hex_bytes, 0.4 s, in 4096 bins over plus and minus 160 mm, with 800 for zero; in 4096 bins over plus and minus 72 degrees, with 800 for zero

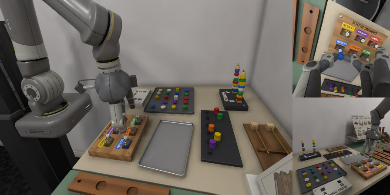R -107 276 414, 0 100 7, -6 -7 100, 14, tips 0 -21 175, 30 107 171, 0 16 177, -30 100 175. Base. Camera 391, -5 43 90, 99 11 0

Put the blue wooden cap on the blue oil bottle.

7FD7E89657FD81073EFFF800800800800800800800800800800800800800800800
